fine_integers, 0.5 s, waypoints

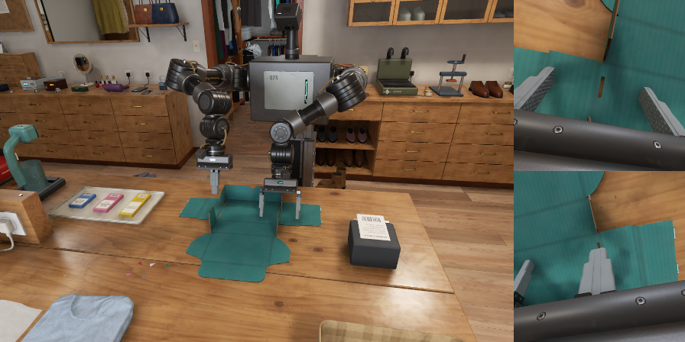R 652 -149 103, 30 3 -95, 11 -99 0, 0. L 623 63 18, 51 5 -86, 11 -99 0, 110. Base. Camera 1479 243 638, -85 -25 -46, -27 96 -3
65232,-14931,10318,-30858,-1665,-4691,0,62324,6303,1792,-29985,-1615,-8243,10958,0,0,0

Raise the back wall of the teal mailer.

75842,-13669,7083,-30775,-1667,-5040,5,62437,6340,-12,-29977,-1615,-8279,10973,0,0,1
